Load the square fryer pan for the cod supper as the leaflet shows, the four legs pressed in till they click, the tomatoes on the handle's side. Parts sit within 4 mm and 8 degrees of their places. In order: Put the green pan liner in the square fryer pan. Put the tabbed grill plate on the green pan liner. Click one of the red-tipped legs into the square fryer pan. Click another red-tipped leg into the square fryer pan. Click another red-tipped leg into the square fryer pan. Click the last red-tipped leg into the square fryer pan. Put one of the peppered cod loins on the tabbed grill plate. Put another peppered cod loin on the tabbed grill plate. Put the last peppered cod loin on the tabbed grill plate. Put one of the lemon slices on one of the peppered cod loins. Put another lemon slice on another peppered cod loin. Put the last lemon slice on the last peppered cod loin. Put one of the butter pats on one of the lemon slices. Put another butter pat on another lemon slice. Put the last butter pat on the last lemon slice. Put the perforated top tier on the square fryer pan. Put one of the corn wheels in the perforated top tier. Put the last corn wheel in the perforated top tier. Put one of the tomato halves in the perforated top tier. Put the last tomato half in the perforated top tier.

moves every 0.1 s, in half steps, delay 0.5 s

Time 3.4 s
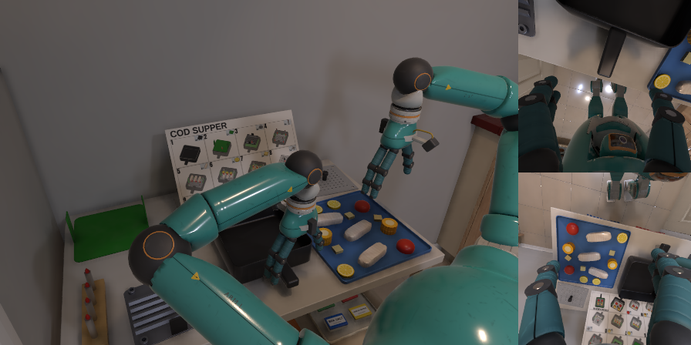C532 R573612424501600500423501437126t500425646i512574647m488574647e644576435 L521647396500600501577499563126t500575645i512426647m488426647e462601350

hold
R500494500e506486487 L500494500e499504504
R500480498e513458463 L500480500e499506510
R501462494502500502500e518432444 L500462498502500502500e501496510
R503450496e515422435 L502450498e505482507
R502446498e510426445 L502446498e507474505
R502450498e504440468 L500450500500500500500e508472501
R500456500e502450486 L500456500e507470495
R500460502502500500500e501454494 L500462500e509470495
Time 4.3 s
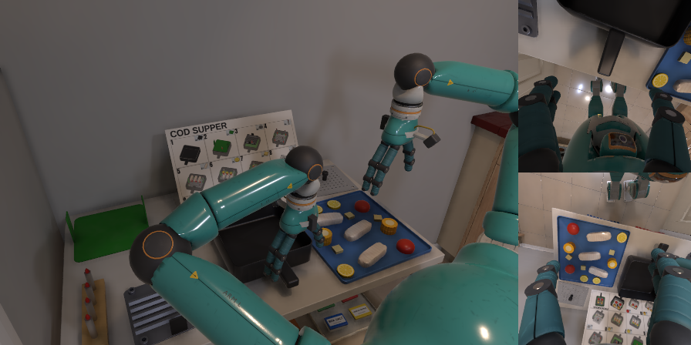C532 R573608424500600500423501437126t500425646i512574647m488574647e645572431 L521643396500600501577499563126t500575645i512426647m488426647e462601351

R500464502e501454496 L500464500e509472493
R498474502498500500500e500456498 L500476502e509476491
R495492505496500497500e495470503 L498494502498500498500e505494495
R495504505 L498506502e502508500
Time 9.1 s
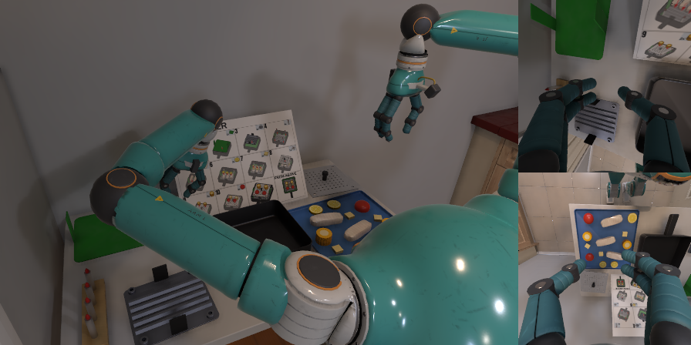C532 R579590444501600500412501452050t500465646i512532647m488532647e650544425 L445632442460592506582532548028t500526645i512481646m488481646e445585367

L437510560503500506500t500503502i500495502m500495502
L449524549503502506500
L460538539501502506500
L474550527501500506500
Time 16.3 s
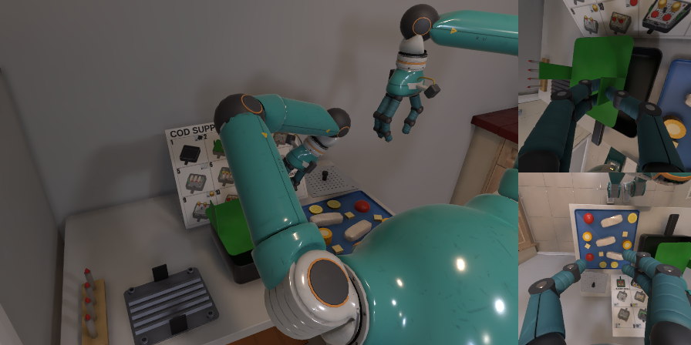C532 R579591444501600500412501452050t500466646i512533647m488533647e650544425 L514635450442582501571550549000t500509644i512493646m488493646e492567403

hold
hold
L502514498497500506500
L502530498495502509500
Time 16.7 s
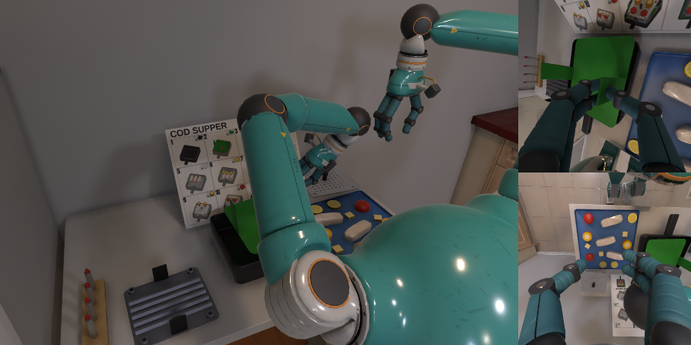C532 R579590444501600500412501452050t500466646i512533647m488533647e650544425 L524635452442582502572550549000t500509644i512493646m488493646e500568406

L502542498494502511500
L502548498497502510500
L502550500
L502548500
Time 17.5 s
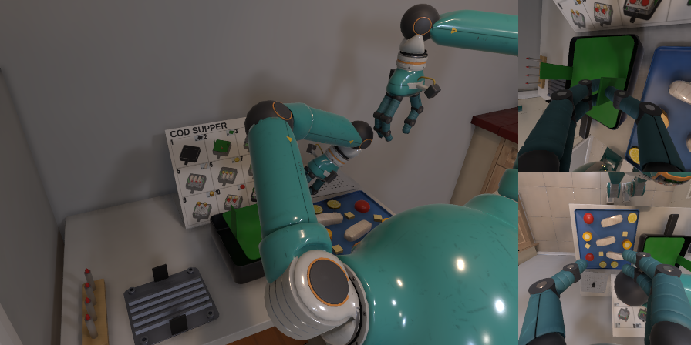C532 R579591444501600500412501452050t500466646i512533647m488533647e650544425 L524644452437578500569556546000t500509644i512493646m488494646e504573410

L500514500
hold
hold
hold
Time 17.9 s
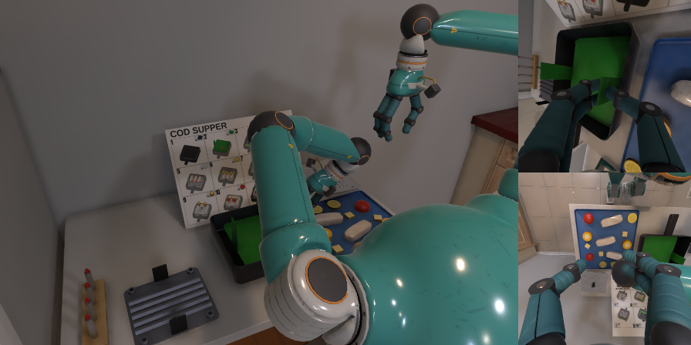C532 R579590444501600500412501452050t500466646i512533647m488533647e650544425 L524654452437578500569556546000t500509644i512493646m488493646e505579412

L500500500t500487494i500513493m500512494
Lt500499500i500501500m500501500
Lt500501500i500499500m500499500
Lt500503500i500498500m500498500
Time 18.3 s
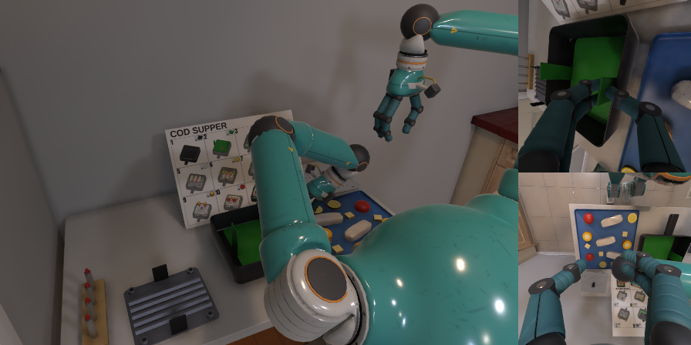C532 R579590444501600500412501452050t500466646i512533647m488533647e650544425 L524658452437578500569556546000t500509644i512493646m488493646e505581413

Lt500504500i500498499m500497499
Lt500507500i500494499m500494499
Lt500509502i500493500m500493500
Lt500511502i500495500
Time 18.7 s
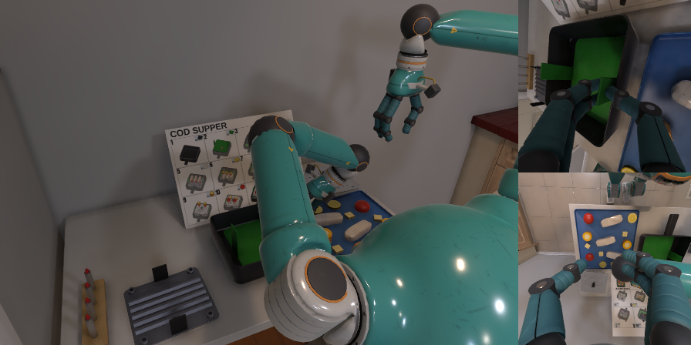C532 R579590444501600500412501452050t500466646i512533647m488533647e650544425 L524658452437578500569556546001t500510644i512491647m488492646e505581413

Lt500511503i500498500m500497501
Lt500512503
L502496500t500513504
L502482500t500513504
L502464500t500512504
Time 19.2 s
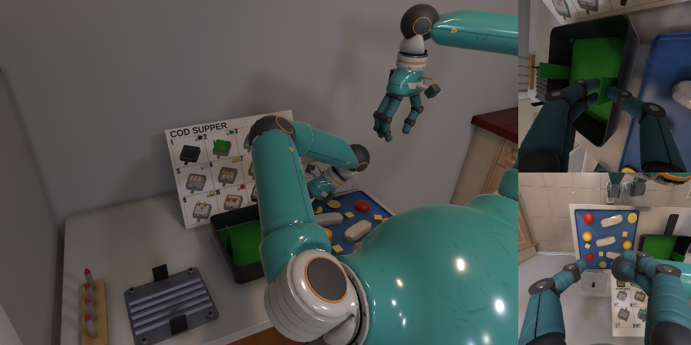C532 R579590444501600500412501452050t500466646i512533647m488533647e650544425 L524658452436577500568556546010t500512643i512485646m488486646e505581413

L500446500t500500501
L498444500t500493499
L500460500t500491498
L500480500
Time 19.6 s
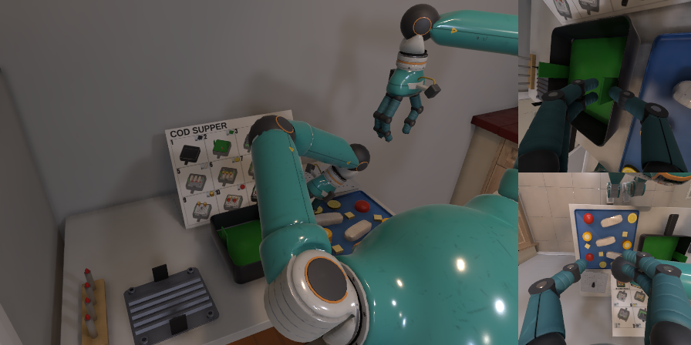C532 R579591444501600500412501452050t500466646i512533647m488533647e650544425 L524657452436577500568556546016t500516644i512483646m488483647e505581413

L500492502
hold
L500500500
hold
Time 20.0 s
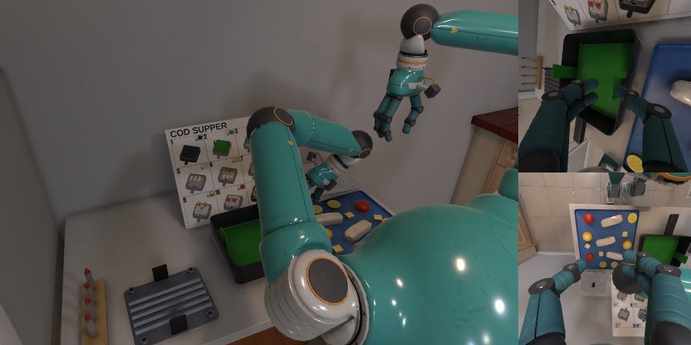C532 R579590444501600500412501452050t500466646i512533647m488533647e650544425 L524647452437577500569556546023t500524647i512483646m488483647e504575411

Lt500504501i500496501m500496501
Lt500526504i500474504m500474504
Lt500556498i500443498m500447499
Lt500567487i500434489m500427484
Lt500555480i500447484
Lt500535480i500463481m500463481
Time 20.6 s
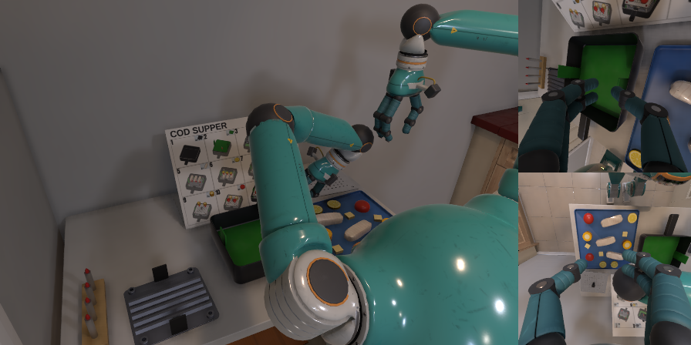C532 R579590444501600500412501452050t500466646i512533647m488533647e650544425 L524644452437577500568556546018t500518645i512483646m488483647e504574410

hold
Lm500492494
Lt500505495
Lt500501498
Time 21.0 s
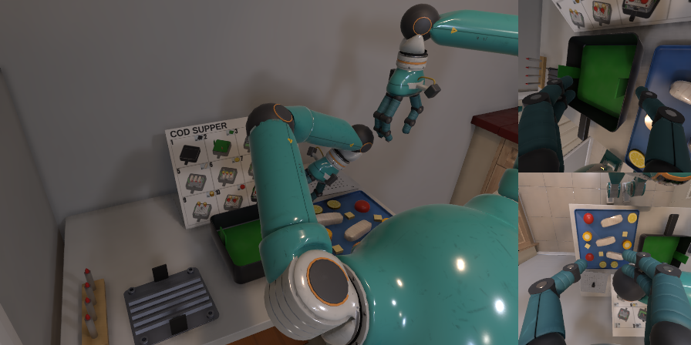C532 R579590444501600500412501452050t500466646i512533647m488533647e650544425 L524644452437577500568556546115t500567646i512435648m488435648e504574410

L498490500e503482492
L496470497e508462485
Re500498498 L478458483501492496500e486454474
L451458461501478490500e443458464
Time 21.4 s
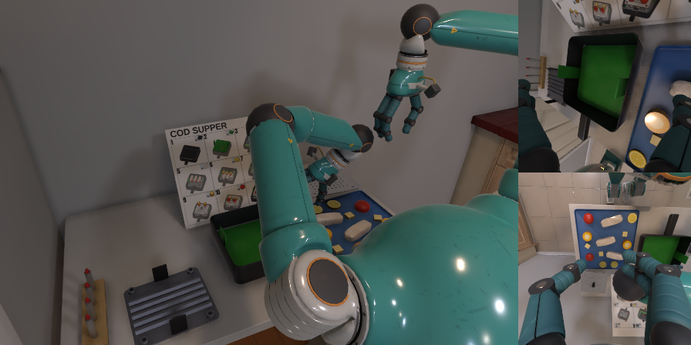C532 R579590444501600500412501452050t500466646i512533647m488533647e650544425 L524644452437577500568556546126t500601628i512399630m488399630e504574410

L425476443500466484500e411472457
L414488437503460482500
L414498433504456482500
L416498434504456482500
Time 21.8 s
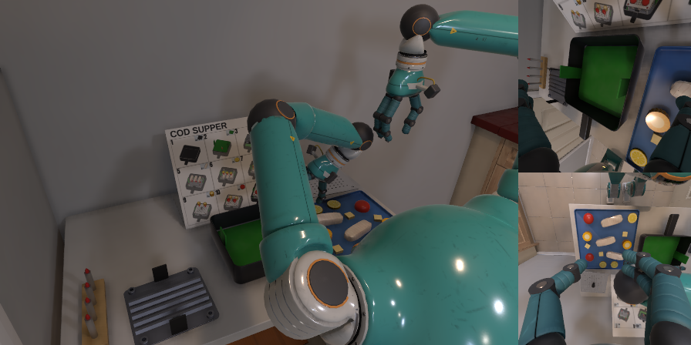C532 R579591444501600500412501452050t500466646i512533647m488533647e650544425 L523642451437577500568556546126t500602626i512398629m488398629e505570409

L414500433506456483500
L412500433508458483500e409498413
L414502433508458485500e418500406
L414500433510456485500e424506396
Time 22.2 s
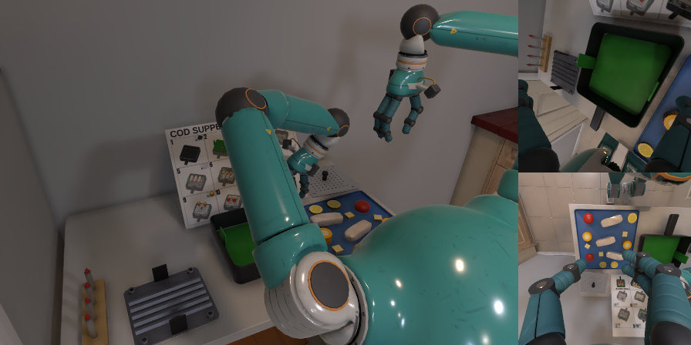C532 R579591444501600500412501452050t500466646i512533647m488533647e650545425 L509636440446584488562548562126t500602626i512398629m488397629e488563399

L415500431512456486500
L415502431512458488500
L415500431514458490500
L417502432514458490500
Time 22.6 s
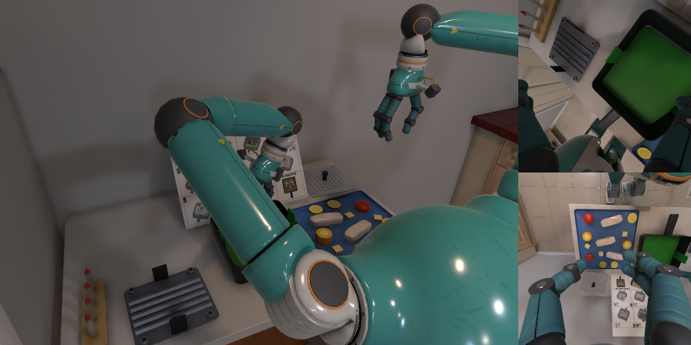C532 R579591444501600500412500452050t500466646i512533647m488533647e650545425 L490636425464591478544537582126t500602626i512398629m488397629e466562382

L420512434513458492500
L426528439515460494500
L440544453515464496500
L458558466513466496500
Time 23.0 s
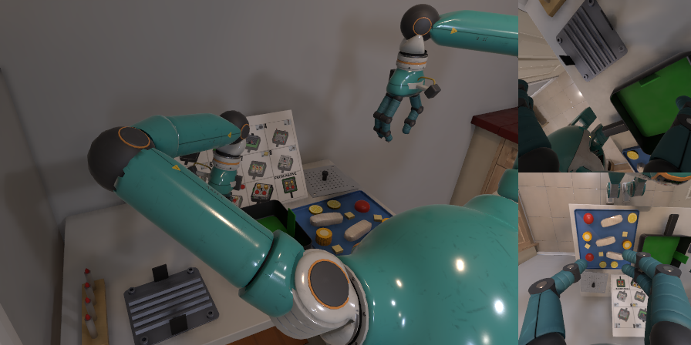C532 R579591444501600500412500452050t500466646i512533647m488533647e650544425 L472636410482596478517525595126t500602626i512398629m488397629e450565357

L478566481512470498500
L491572491512470498500
L497564495510474499500
L498544498508482499500
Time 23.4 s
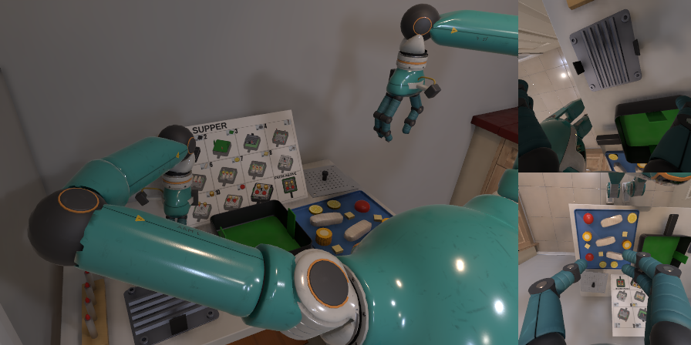C532 R579590444501600500412500452050t500466646i512533647m488533647e650544425 L454639396495599486487513598126t500602626i512398629m488397629e443574331

L500526500506490501500
L500510500
L500502500
hold
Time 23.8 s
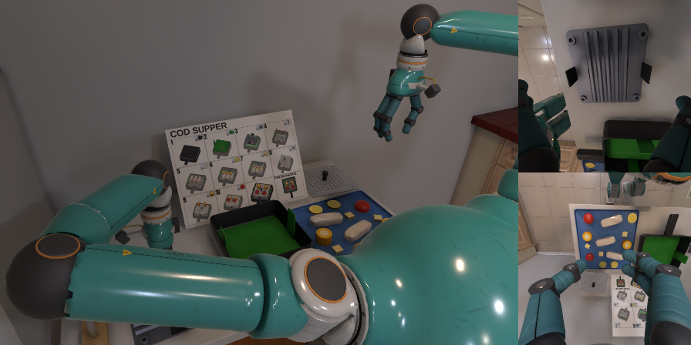C532 R579590444501600500412500452050t500466646i512533647m488533647e650544425 L448654392501600496463504593126t500602626i512398629m488397629e442581321

hold
hold
L500510500
L500522500
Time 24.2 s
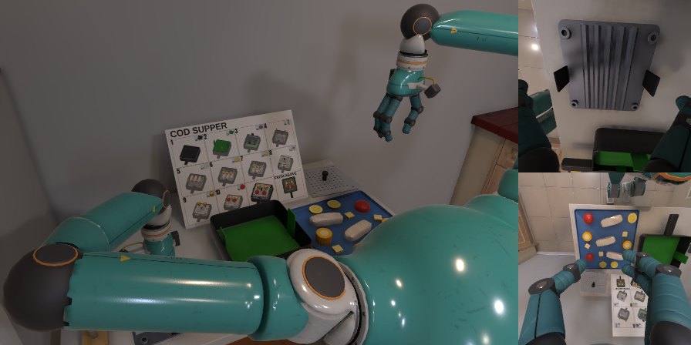C532 R579590444501600500412501452050t500466646i512533647m488533647e650544425 L448660391501600500455500589126t500602626i512398629m488397629e442583319

L498534500502500500500
L498536500
L498530500
L500520502
L500510500
L500502500
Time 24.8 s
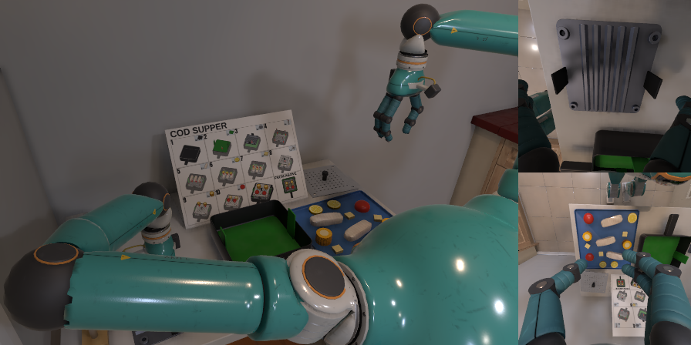C532 R579590444501600500412501452050t500466646i512533647m488533647e650544425 L448663391501600500455501589126t500602626i512398629m488397629e441583320

L500500500
hold
Lt500496504i500505503m500505503
Lt500495505m500506504
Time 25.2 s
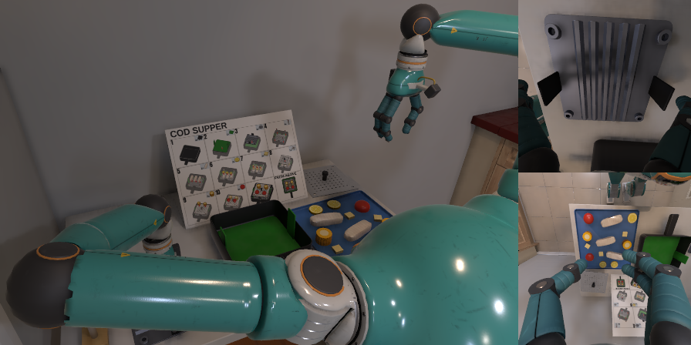C532 R579590444501600500412501452050t500466646i512533647m488533647e650544425 L447669391501600501455500589126t500602626i512398629m488397629e441584321

Li500505503
Lt500494505i500505503m500505503
Lt500493506i500505503m500505503
Lt500496503i500505503m500505502
Lt500499500i500504502m500504502
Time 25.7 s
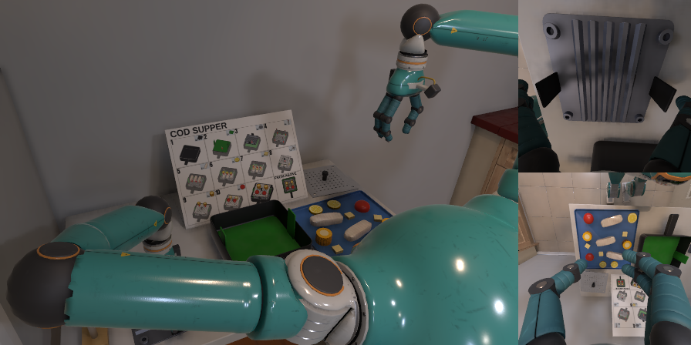C532 R579590444501600500412501452050t500466646i512533647m488533647e650544425 L447670391501600501455499589126t500601626i512399630m488399629e441584321

Lt500493504i500502501m500502501
Lt500481511i500510506m500509506
Lt500469514i500519509m500518509
L500498498t500466514i500523511m500523511
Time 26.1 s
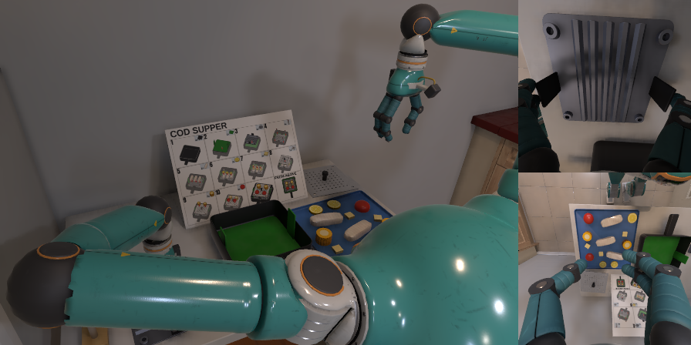C532 R579590444501600500412501452050t500466646i512533647m488533647e650544425 L447669392501600501455499589126t500596632i512405633m488405633e441584321

L500484498
L500464500i500523511
L500432502
L503406505t500469512i500524511m500523511
L516402516
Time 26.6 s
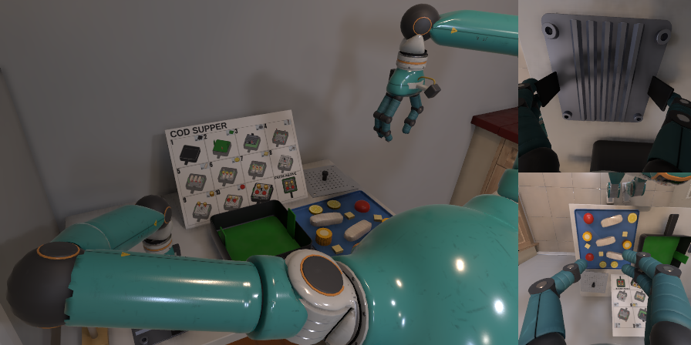C532 R579590444501600500412501452050t500466646i512533647m488533647e650544425 L447669392500600501455499589126t500592634i512408635m488408635e441584321

L530410529e505472523
L548436547
L562458561500502500500
L571480569
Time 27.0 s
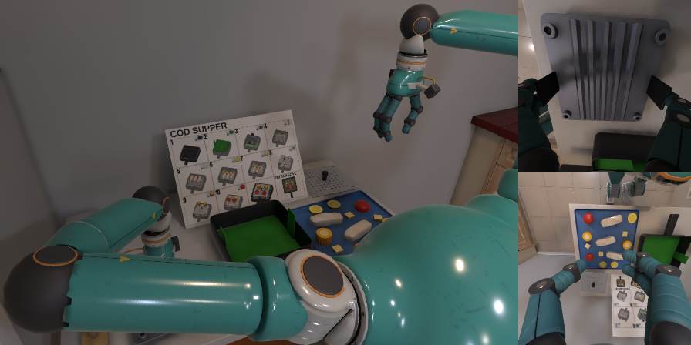C532 R579590444501600500412501452050t500466646i512533647m488533647e650544425 L447661391500600501455499589126t500590635i512408635m488408635e442583319

L573494571
L573500571500502500500t500471511i500525511m500524511e515468591
L575498571e523470594
L575498571500502500500e527476593
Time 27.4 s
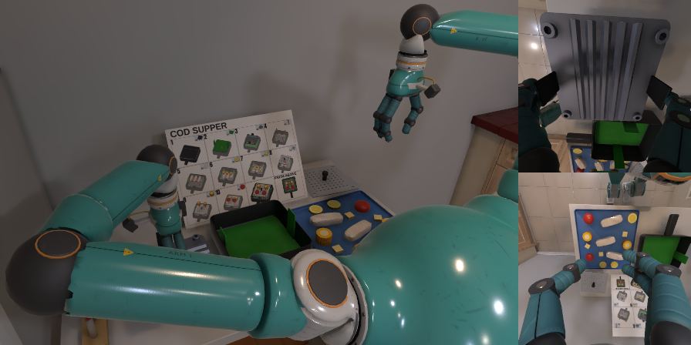C532 R579591444501600500412501452050t500466646i512533647m488533647e650545425 L452644396500600501455499589126t500590636i512408635m488408635e443578323

L575500571e531484593
L571498571e538484588
L573498571500502498500e542490587
L568500564e544492577
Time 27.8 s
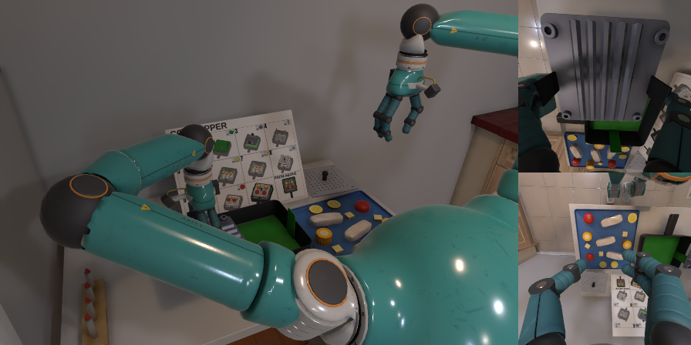C532 R579590444501600500412501452050t500466646i512533647m488533647e650545425 L470640413500600500456500590126t500590635i512408635m488408635e445571343

L559502557502502500500
L537508538
L516520514
L504512503
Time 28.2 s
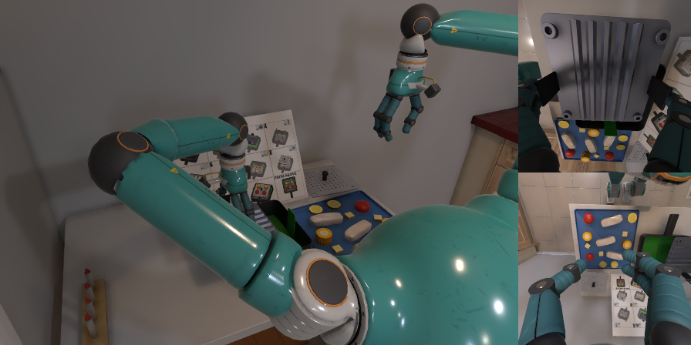C532 R579590444501600500412501452050t500466646i512533647m488533647e650544425 L487640429500600500457500590126t500591635i512408635m488408635e452566364

hold
hold
L500498500
hold
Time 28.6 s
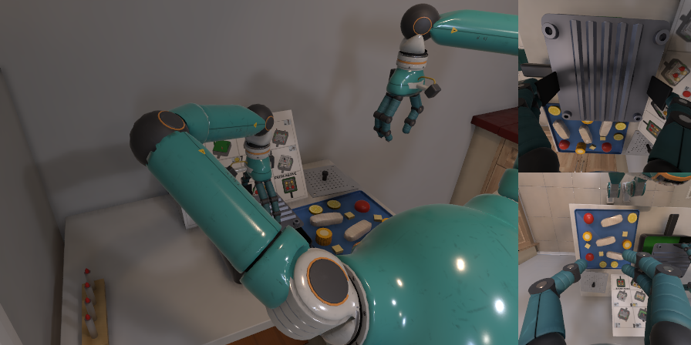C532 R579591444501600500412501452050t500466646i512533647m488533647e650544425 L500641441500600500459500591126t500591635i512408635m488408635e461566378

Lt500471512i500526511m500525511
hold
hold
L498514502500502500500
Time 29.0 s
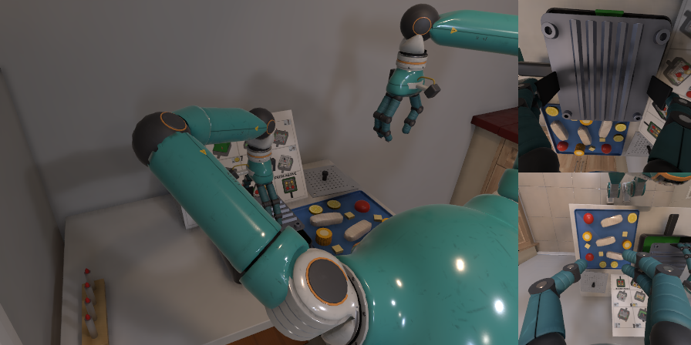C532 R579590444501600500412501452050t500466646i512533647m488533647e650544425 L500643441500600500458500591126t500591635i512408635m488408635e461566379

L498532502502502500500
L500544502
L500550502502500498500
L498550500
L498550498
L500550498
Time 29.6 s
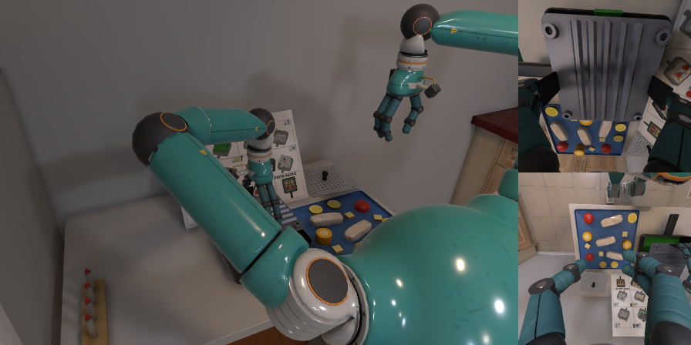C532 R579590444501600500412501452050t500466646i512533647m488533647e650544425 L500644441500600501459500591126t500591635i512409635m488409635e460567380

L500548500
L500536500
L500524500
L500512498
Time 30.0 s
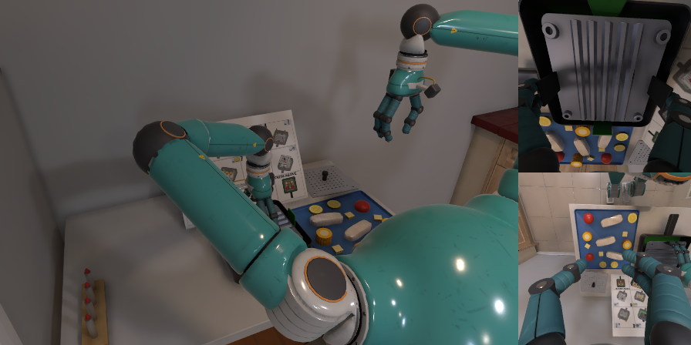C532 R579591444501600500412501452050t500466646i512533647m488533647e650544425 L499655442501600502459499591126t500591635i512409635m488409635e459572382

hold
L500498500
hold
L500500500t500479510i500519509m500518509
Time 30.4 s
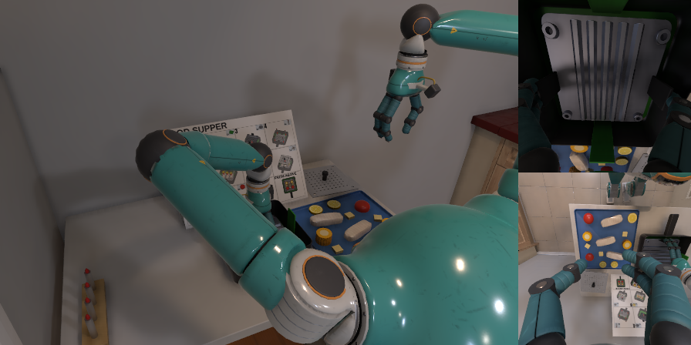C532 R579590444501600500412501452050t500466646i512533647m488533647e650544425 L499665442501600502459499591126t500591635i512409635m488409635e459577385

Lt500493504i500506504m500506504
Lt500501499i500499499m500499499
Lt500502499i500498499m500498499
Lt500503498i500496498m500496498
Lt500502498
hold
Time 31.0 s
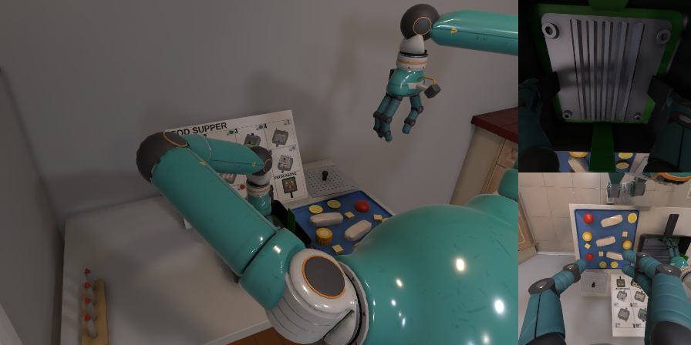C532 R579590444501600500412501452050t500466646i512533647m488533647e650544425 L500667441501600502459499591126t500593634i512408635m488408635e459578385

Lt500501498m500499499
L500498500t500501499
L500486500e506486499
L500470502
L500454502
L500446500
L500456500
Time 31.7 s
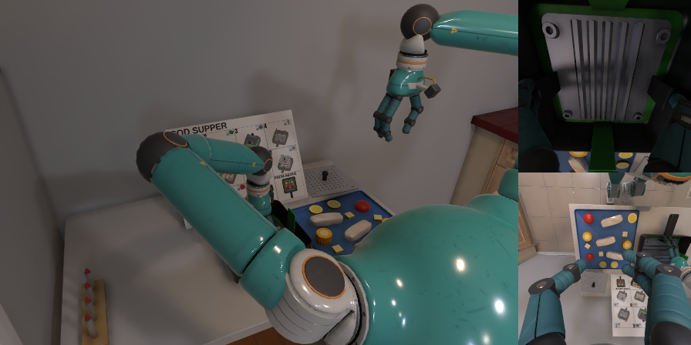C532 R579590444501600500412501452050t500466646i512533647m488533647e650544425 L500667441501600502459499591126t500596631i512404633m488404633e459578385

L500472500
L500488500
hold
L500500500
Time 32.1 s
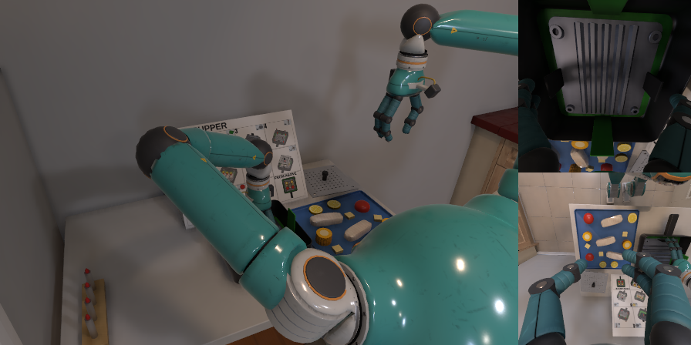C532 R579590444501600500412501452050t500466646i512533647m488533647e650544425 L499661442501600502459499591126t500597630i512404633m488404633e459574383

hold
L500498500t500496503i500504502m500505503
L500486500t500489509i500512508m500512508
L495474495t500489509i500512508m500512508
